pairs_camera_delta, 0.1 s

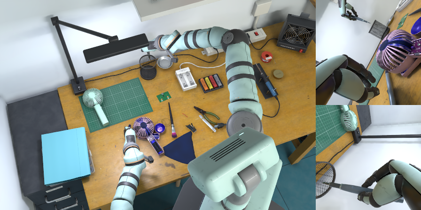R -48 -254 1573, -11 -18 98, -99 14 -8, 1, tips 12 29 105, 15 48 106, 5 38 53. L -129 133 1530, -29 9 95, 4 100 -8, 9, tips 12 -29 104, 17 -50 105, 4 -50 105. Camera 1460, 0 -48 -88

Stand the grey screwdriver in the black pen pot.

R: position x=-1 y=-9 z=+3 rotation rx=-0.1 ry=+0.3 rz=+0.4 grip=-1 thumb thumb_x=+4 thumb_y=+12 thumb_z=-4 index index_x=+1 index_y=-12 index_z=-5 middle middle_x=+0 middle_y=+0 middle_z=+1 | L: position x=+0 y=+0 z=+0 grip=-1 thumb thumb_x=+0 thumb_y=+0 thumb_z=+0 index index_x=+1 index_y=+0 index_z=+1 middle middle_x=+0 middle_y=+0 middle_z=+0
